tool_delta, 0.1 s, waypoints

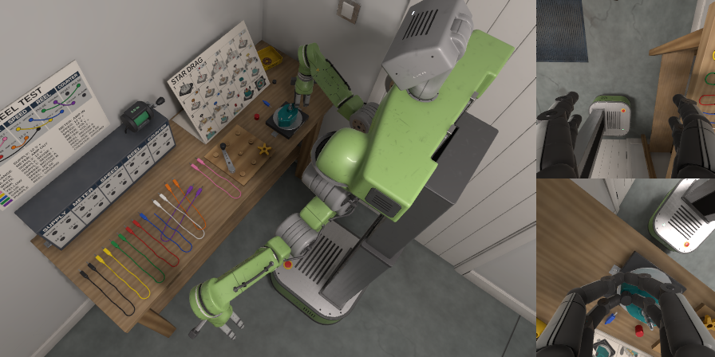R 188 1226 1008, -1 100 0, -2 0 -100, 0, tips 18 -7 143, 18 5 142, -18 15 146, -18 -13 146. L -94 1157 166, 0 100 1, -79 -1 62, 126, tips 18 74 147, 18 -74 147, -18 -74 147, -18 74 147. Base. Camera 1309, 4 88 47, 100 -4 0

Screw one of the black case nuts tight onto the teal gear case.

R500502497499501516509t500494502i500508503m500496499r500505498 L500500500501500501500 B501500500
